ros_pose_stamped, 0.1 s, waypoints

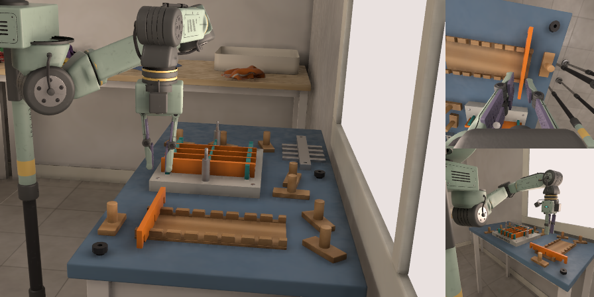R 525 -206 137, 0 1 -100, -99 -14 0, 22. Base. Camera 728 -1208 468, -8 95 -29, 99 9 4
pose: {position: {x: 0.5253, y: -0.2059, z: 0.1366}, orientation: {x: -0.755, y: 0.655, z: 0.003, w: 0.002}}
gripper: {position: 0.0220}
base: {forward: 0.0000, left: 0.0000, turn_left: 0.000}

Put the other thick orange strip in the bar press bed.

pose: {position: {x: 0.5144, y: -0.2379, z: 0.1026}, orientation: {x: -0.714, y: 0.700, z: 0.000, w: -0.001}}
base: {forward: 0.0002, left: -0.0001, turn_left: 0.000}
